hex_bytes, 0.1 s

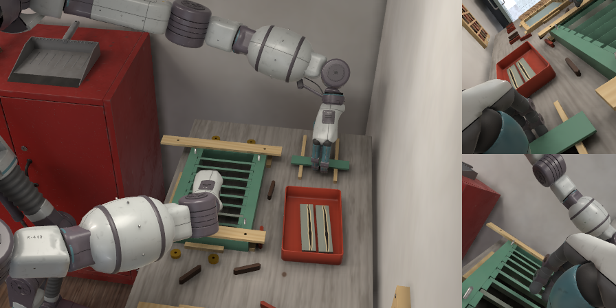R -60 1084 1147, 8 91 41, 16 -42 90, 22, tips 21 37 153, 33 79 154, 9 79 154. L 255 1142 1389, 2 100 -1, 16 1 99, 31, tips 22 -33 153, 34 -84 154, 9 -84 154. Base. Camera 1167, 0 63 78, 100 1 0

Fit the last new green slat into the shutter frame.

800800800800800800D08800800800800800800800800800800800800800800800DCC800800800800800800800800800800800800
